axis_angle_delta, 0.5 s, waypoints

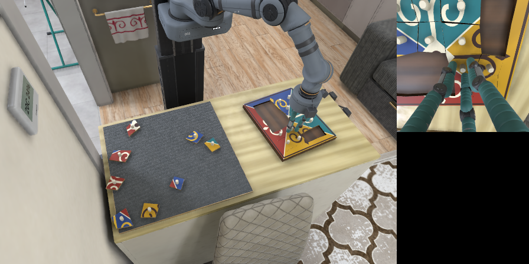R 616 275 37, 0 0 -100, 66 75 0, 24. Base. Camera 1136 -298 921, -56 19 -81, 31 95 0

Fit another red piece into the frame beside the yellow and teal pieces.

position: -1.1 -3.0 3.4; rotation: 0.00 -0.02 1.00 2.9; gripper: 4.4
